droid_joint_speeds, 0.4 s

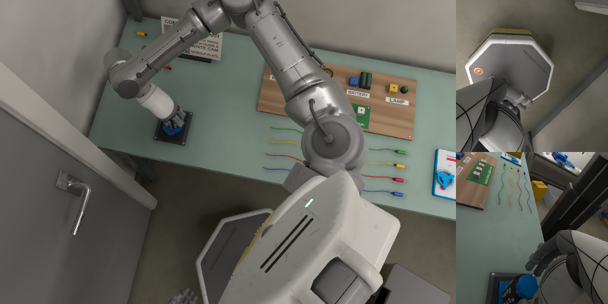R joints 70 53 -84 102 109 -88 -110, 523 -240 906, 8 -11 -99, -98 15 -10, 43, tips 14 21 134, 26 81 136, 7 80 135, -11 43 71. L joints -23 34 -15 89 -95 78 -108, 217 182 728, -13 -99 2, 16 0 99, 104, tips 9 10 133, 25 -112 135, 6 -113 135, -11 -113 131. Torso joints 794. Base. Camera 162 35 1920, 14 -25 -96, -85 -52 1

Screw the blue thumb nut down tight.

[-0.07, -0.04, 0.08, -0.20, 0.15, -0.15, -0.50, 0.58, 0.000, 0.000, 0.000, 0.000, 0.000, 0.000, 0.000, 0.000, 0.000, 0.000, 0.000, 0.000, 0.00, 0.00, 0.00, 0.00, 0.00, 0.00, 0.00, 0.00, 0.000, 0.000, 0.000, 0.000, 0.000, 0.000, 0.000, 0.000, 0.000, 0.000, 0.000, 0.000, 0.000, 0.000, 0.000, 0.000]
